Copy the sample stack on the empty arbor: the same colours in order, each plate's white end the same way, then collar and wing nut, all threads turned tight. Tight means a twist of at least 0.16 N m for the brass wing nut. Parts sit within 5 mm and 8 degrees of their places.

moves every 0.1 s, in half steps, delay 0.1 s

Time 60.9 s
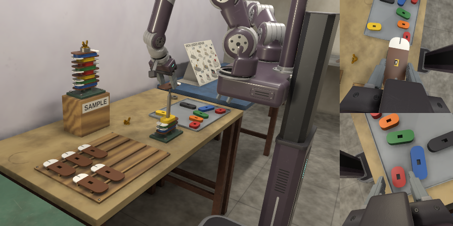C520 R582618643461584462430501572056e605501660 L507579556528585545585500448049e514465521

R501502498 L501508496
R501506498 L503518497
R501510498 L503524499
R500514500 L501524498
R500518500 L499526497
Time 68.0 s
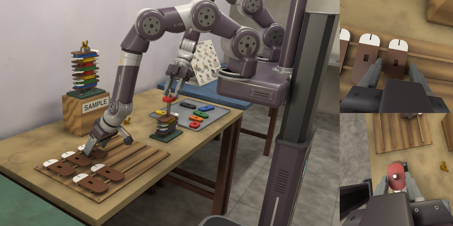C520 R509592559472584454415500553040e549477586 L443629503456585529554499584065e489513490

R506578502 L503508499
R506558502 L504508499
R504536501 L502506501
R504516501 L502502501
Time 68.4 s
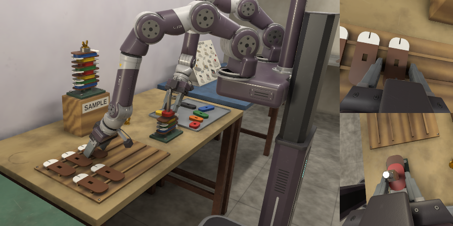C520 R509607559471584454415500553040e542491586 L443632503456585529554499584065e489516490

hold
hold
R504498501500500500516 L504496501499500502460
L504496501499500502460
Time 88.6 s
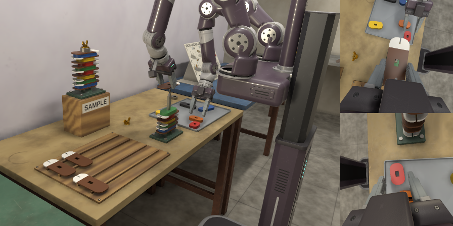C520 R542620589477587456411500545054e549502618 L507578555527585545586500449049e515464521

hold
hold
hold
hold
R502504501 L504510499
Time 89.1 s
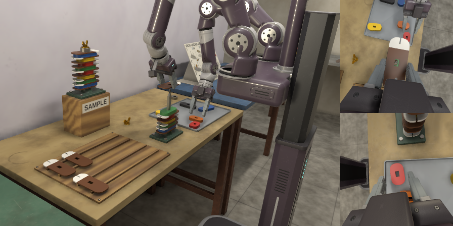C520 R542620589477587456411500545054e549502618 L507578556528585545585500448049e515465522

R502510501 L505520498
R500518500 L503526499
R500522500 L501524498
R500526500500502500500 L503526499
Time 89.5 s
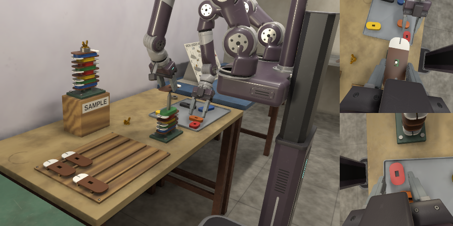C520 R542623589477587455411500545054e549504619 L508582556528585545585500447049e512467522

R500524500e490528505 L503528499
R500522500e485524505 L502536501
R500518500 L502548501
R503514499 L503562499
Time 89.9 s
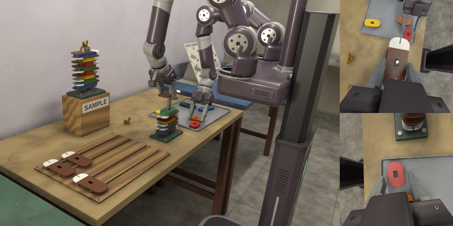C520 R542628589477587455411500546054e547510620 L508589556528585545585500447049e509473524

R503512499 L501570498
R502512501 L501560498
R500510500 L501540498
L501518498
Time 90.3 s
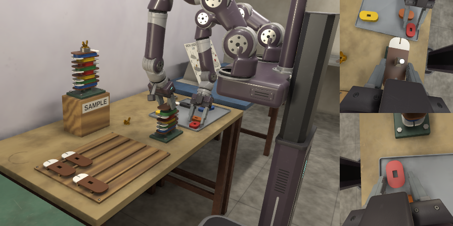C520 R542631589477587455411500546054e546513620 L508602556529584545585500447049e502485526

R503500499
hold
R503498499500500500460 L501500498500500500516
R501498498500500500460
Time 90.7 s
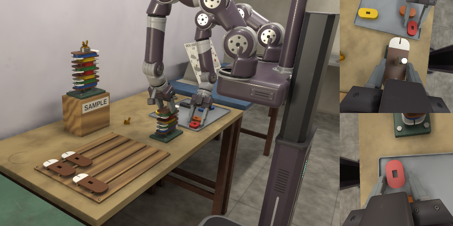C520 R542632590477587456411500546054e546514620 L508605556528585545585500447049e501487526

R500500500500500500460 L503498499
R500500500500500500490
R502496501500500500490 L503496499
R502480501500500500490 L495484490
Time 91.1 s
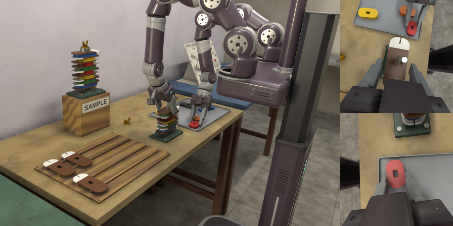C520 R542632589477587455411500546040e546514620 L508605556528585545585500447065e501487526

R499460497 L486470478500498500500
R491434488 L470464460500490500500
R481412481500502500500 L455470446500480500500
R473402474 L444490442500470500500
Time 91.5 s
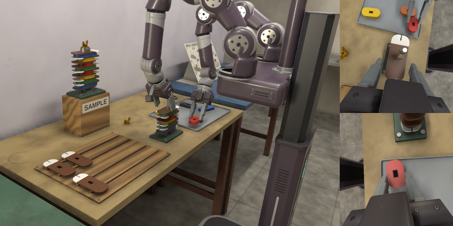C520 R541624589477587456411500546040e547506618 L504600552527585546587500450065e501483521

R467400467498502499500 L441510445498464499500
R465400467498502499500 L440520447498462499500
R463400466498502499500 L438520448500462500500
R464402464498502499500 L438520446499460502500
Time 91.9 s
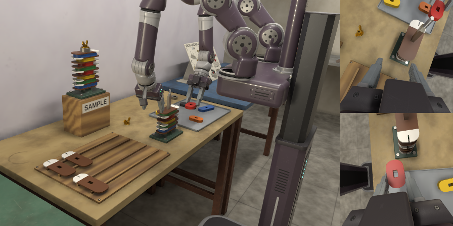C520 R534603583476587457412500548040e550484608 L492601540516585551596499472065e498484509

R461404461497504501500 L438520446499460502500
R452412456 L438520446499460502500
R443422450500502500500 L438520446497460501500
R435444443500504500500 L438520446497460501500
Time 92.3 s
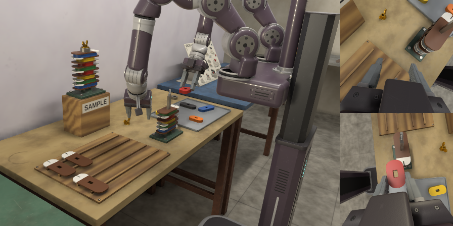C520 R525584575475587457414500550040e558467596 L479605529501584554600500500065e495489499

R432464440 L438520446500460500500
R444484448497502501500 L438520446500460500500
R462498463497502501500 L439520445499460502500
R483502481 L439520445499460502500
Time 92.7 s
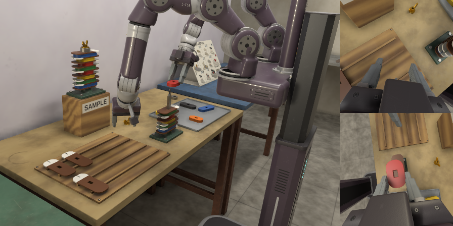C520 R512576563475587458415500552040e559465587 L466610518486585552596499528065e494494491

R497500497 L441518445497460501500
R502498501 L441518445497460501500
L440518443499460502500
L440520443499460502500
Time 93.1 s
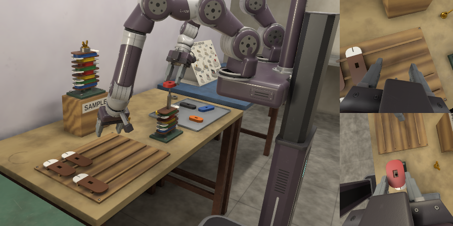C520 R509576561474587457415500553040e558466586 L453614506472585545584499554065e492499486

L440520443499460502500
L441518445499462502500
L445516447498464499500
L456512457498470499500
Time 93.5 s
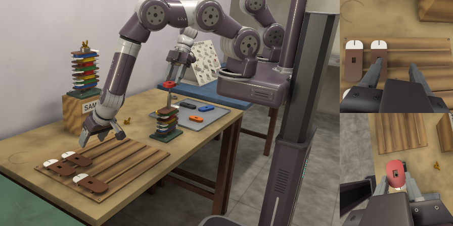C520 R509576560474587457415500553040e558466585 L440619494461585536567499575065e491506482

L470508470499478502500
L486504485
hold
hold
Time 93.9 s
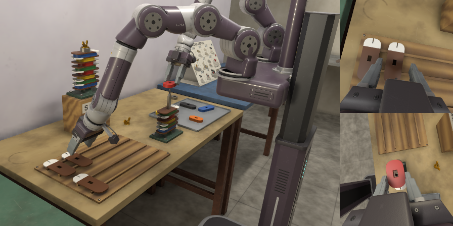C520 R509576560474587457415500553040e558466585 L433621487456585529554499584065e490510481

hold
R505508504 L501502503
R507520505 L501506503
R507524505 L502514501
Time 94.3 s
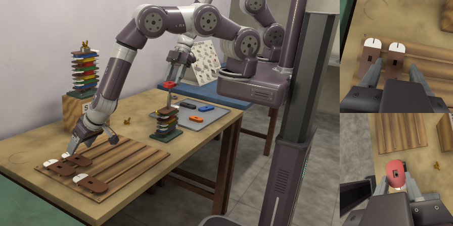C520 R509577561474587457415500553040e557466586 L433621487455585529554500584065e490511481

R506524502 L502518501
R504524501 L500522500
R502528501 L502522501
R504536501 L502520501
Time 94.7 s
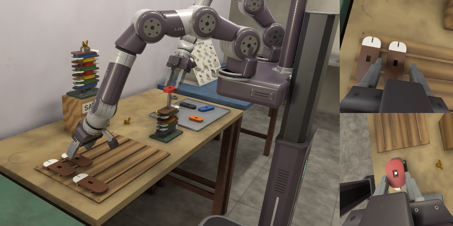C520 R510582561474587457415501552040e554470586 L433626487456585529554499584065e489515480

R504544501 L504516501
R504558501 L502512501
R504568501 L502510501
R504556501 L502510501
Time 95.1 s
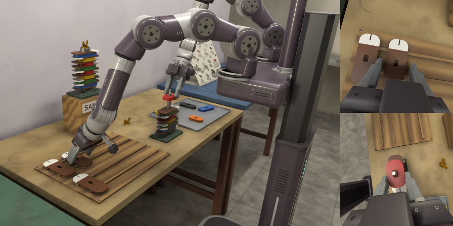C520 R510592561474586457415501552040e548477586 L432630487456585529554499584065e489518480

R504536501 L502508501
R506518502
L504498501
hold
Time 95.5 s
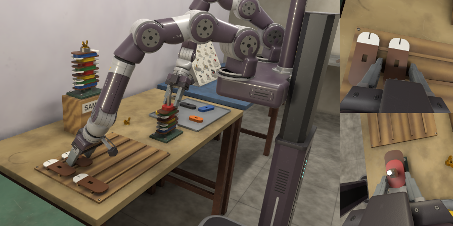C520 R510601561474586457415500553040e544485586 L432632487456585529554500584065e488521480

R504498501501500498516 L504498501500500500460
L504498501500500500460
L504496501500500500460
L502496501500500500490
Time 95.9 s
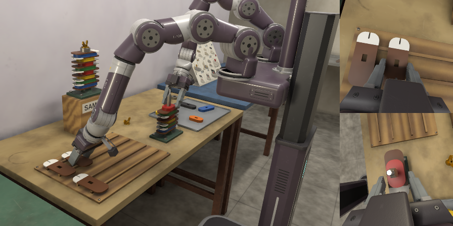C520 R510601561474587457415501553056e544485586 L432632487456585529554499584049e488521480

R504496501 L502494501500500500490
R509482510 L504480501500500500490
R515466522499502502500 L507460505499502502500
R516452539499510502500 L522436521499512502500
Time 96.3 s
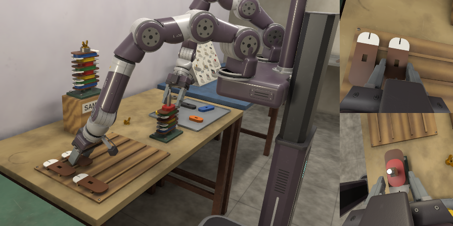C520 R510600562474587457415501553056e544484587 L432631487456585529554499584049e488519481

R514448551500522500500 L538424537500524500500
R505456553500532500500 L551424548501532498500
R495468549500536500500 L557430554501538498500
R492476546503538499500 L560434557501540498500
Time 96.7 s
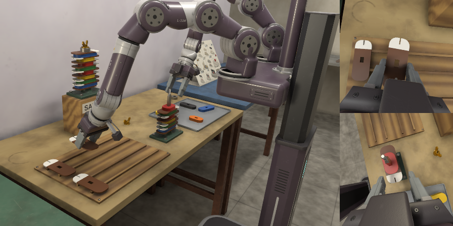C520 R512590571468586461423500564056e551475592 L439617493459585534565500576049e491505482

R492480546503540499500 L560436557501540498500
R494488547500540500500 L562434558501540498500
R494494549500540500500 L563434556503540499500
R494500549502538501500 L563434556503540499500
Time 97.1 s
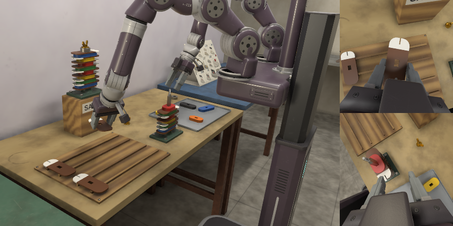C520 R510587581459587472444501583056e555471594 L450603505471585543583501555049e495490487

R494508549502538501500 L563434556501540498500
R494518549502540501500 L563436556501540498500
R494524549502540501500 L563438556501540498500
R496532547502538501500 L565444557501540498500
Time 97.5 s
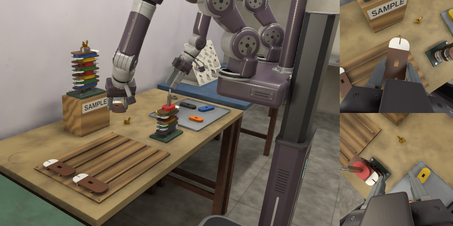C520 R508589591453587485470500595056e555472596 L463590516484585550595500530049e501477493

R496540547500538500500 L567450557503540499500
R496550547500540500500 L568460560503540499500
R495558549502540501500 L570466561501540498500
R498566548502540501500 L573476564500540500500
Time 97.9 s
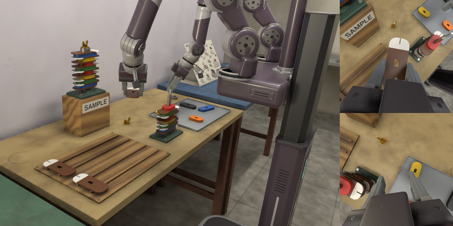C520 R507597601450587498498501600056e551480599 L476580528499585553600500502049e508468500

R500570549502540501500 L575482564500540500500
R499570546502538501500 L577492565501540498500
R499568544502536501500 L579498566503540499500
R498554535502530501500 L579504566503538499500
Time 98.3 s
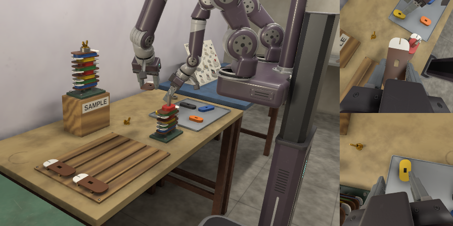C520 R506612611452587512526501596056e545494601 L490576542513585551597500474049e513464509

R500538523502520501500 L576508563501536498500
R502518511502510501500 L561506549500528500500
L543504534502520501500
L524502517
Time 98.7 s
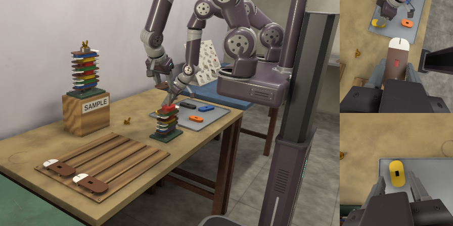C520 R505620617455587520541500591056e542502602 L505578554526585546587500451049e515464520

L509500505501504498500
hold
hold
R500504500 L503508499
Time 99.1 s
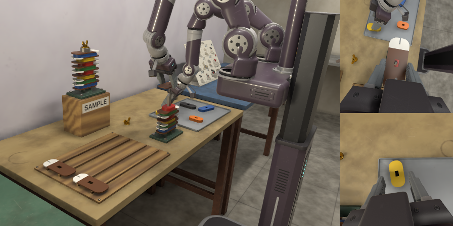C520 R505620617455587521541500591056e541502602 L507578556529585545585499447049e515465521

R502510501 L503520497
R503516499 L503524499
R503520499 L503522499
R500522500 L503522499
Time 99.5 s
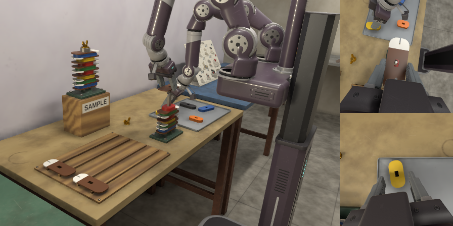C520 R505623617455587521541500591056e541504602 L507582556529585545585499447049e513467522

R502524501 L503524499
R503520499 L502530501
R503516499 L502538501
R502512501 L502548501
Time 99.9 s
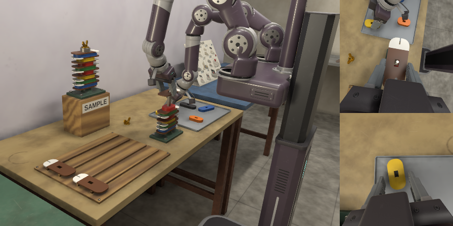C520 R505628617455587521541500591056e540509602 L508587556529585545585499447049e509472523

R502512501 L503556499
R501512498 L499548497
R503510499 L499534497
L501516496
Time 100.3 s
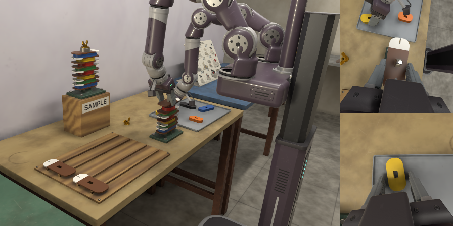C520 R505631617455587521541500591056e539512603 L508598557529584545585499447049e504481526

hold
hold
R501498498500500500460 L501498498499500502516
R501498498500500500460
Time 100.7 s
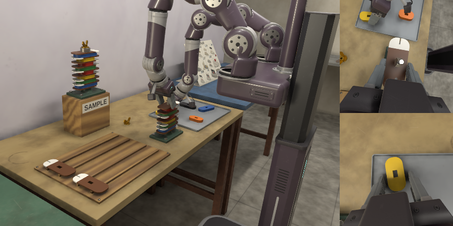C520 R505631617455587521541500591056e539513603 L508600556529584545585499447049e503483526

R501498498500500500460
R502498501500500500490
R502496501500500500490 L501494498
R502480501500500500490 L495482490
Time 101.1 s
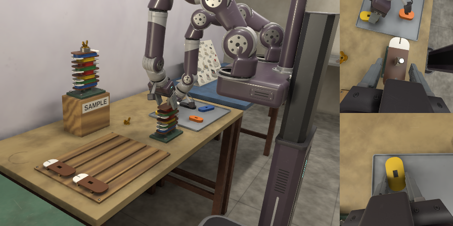C520 R505631617455587521541500591040e539513603 L508600556528585545585500447065e503483526

R501460496500496500500 L489470477500498500500
R502438484500486500500 L476466453500490500500
R502424471500476500500e510428497 L464472432500480500500e501486468
R503422463500468500500 L456492419500470500500
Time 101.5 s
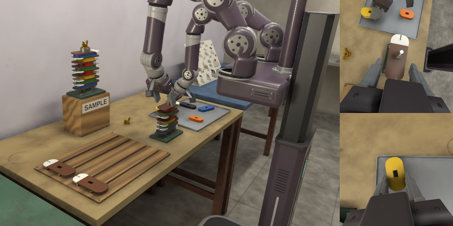C520 R505624616454587519537500593040e541506602 L505595551527585546586500450065e504479520

R499430460500462500500 L455512416500464500500
R500436458497460501500 L457524417500462500500
R503434456497460501500 L456526419497460501500
R505434457498460499500 L457526417497460501500
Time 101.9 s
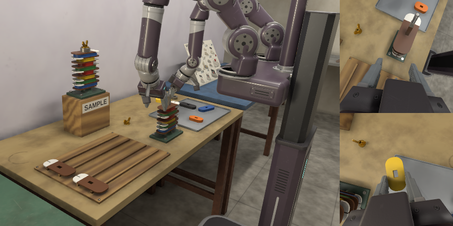C520 R505609607451587507513500599040e544491601 L495596534515584552596500472065e501480504

R505434457498460499500 L456524415497460501500
R503434456498460499500 L456524415500460500500
R503434456500460500500 L456524415500460500500
R503434456500460500500 L456524415497460501500
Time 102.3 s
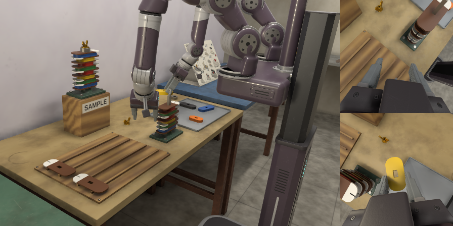C520 R506595598451587492485500599040e551478599 L486602517501584554600499500065e500485489

R505436455497460501500 L456524415497460501500
R508442454498462499500 L456524415497460501500
R506450451498462499500 L457524413497460501500
R507458445498460499500 L457524413497460501500
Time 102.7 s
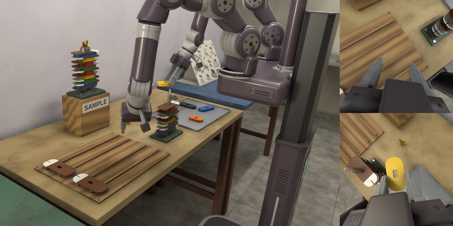C520 R506582589455587479458500591040e557468596 L477607499486584552596499528065e501491476

R508468441498460499500 L457524413498460499500
R509478438498460499500 L457522413498460499500
R509486433497460501500 L457522411499460502500
R509494431497460501500 L457524411499460502500
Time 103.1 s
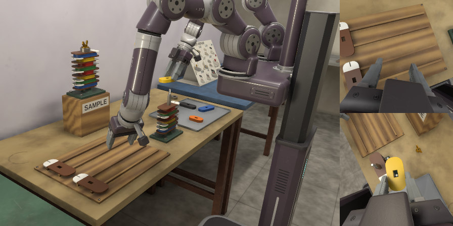C520 R508575577463587468434500576040e559464592 L467612481473585545584499554065e502497466

R509500431500464500500 L457524411497460501500
R509504444500472500500 L458522413497460501500
R508504460498480499500 L461520418497462501500
R505502480497488501500 L468514434497470501500
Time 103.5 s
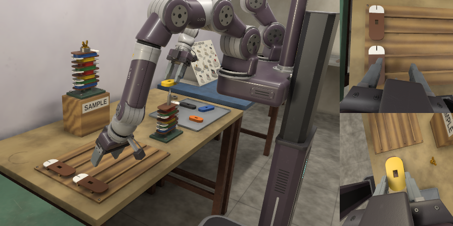C520 R509576563472587460418500557040e558465586 L458618463461585536566499575065e503505459

L480510455497478501500
L490504475499488502500
hold
hold
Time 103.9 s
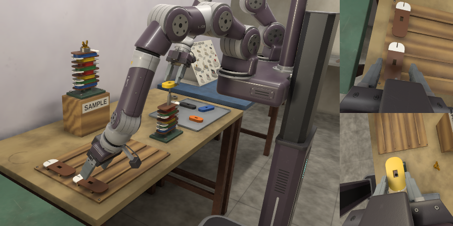C520 R509576561474587457415500552040e557465586 L453621452456585529553499585065e504509456

hold
R504508499 L501502503
R506518500 L501508503
R506522502 L501516503
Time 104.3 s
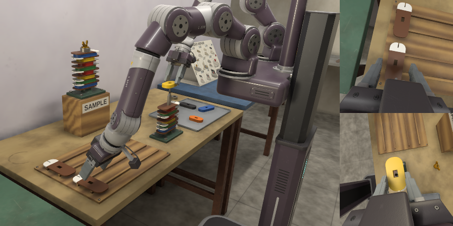C520 R509577560474587457415500553040e557466586 L453621452455585528553500585065e504510456

R504520501 L501520503
R502520501 L501522503
R504524501 L504524501
R504530501 L502520501
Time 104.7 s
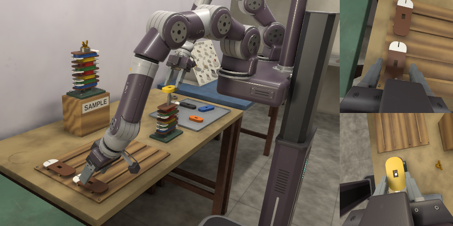C520 R509581560474587457415500552040e554469586 L453625452455585529553500585065e503514456

R504536501 L502516501
R504546501 L502514501
R503550499 L502512501
R503544499 L502510501
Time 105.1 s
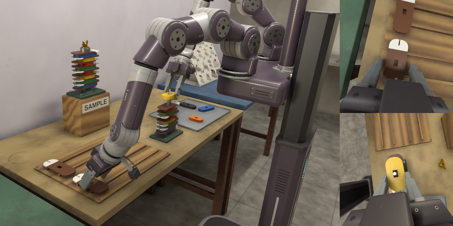C520 R510590561474587457415500553040e549475586 L453630453455585529553500585065e503518455

R504530499 L502508501
hold
R504504499
hold
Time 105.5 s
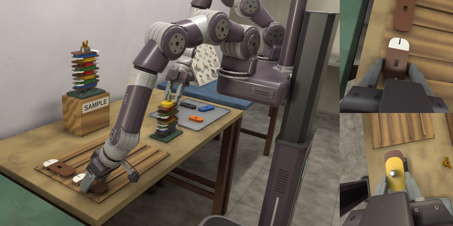C520 R510597561474587457415500553040e545481586 L453632453455585529553500585065e503520455

R504498499500500500516 L504498501500500500460
L502498501500500500460
L502498501500500500460
L502496501500502500490
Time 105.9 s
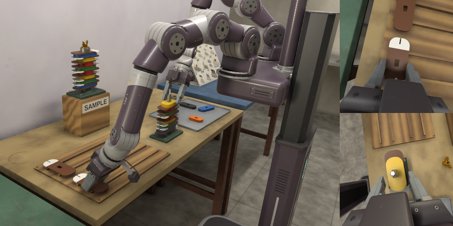C520 R510597561474587458415500553056e545481585 L453632452455585529553500585049e503520455

R501496503 L504494501500500500490
R507484511 L504478501500500500490
R515472522 L504460506500498500500
R531468545500502500500 L513440524500490500500
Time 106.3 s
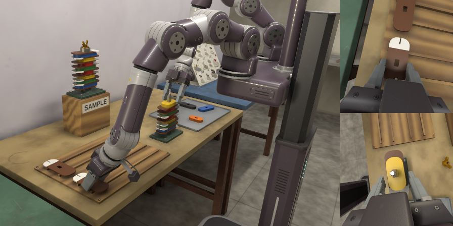C520 R510596561474587458415500553056e546480586 L453630452455585529553500585049e503519455

R544474567500504500500 L524430547500480500500
R554496582498506499500 L534428565500472500500
R555520589500508500500 L539434577500468500500
R555534589501510498500 L542438580502466501500
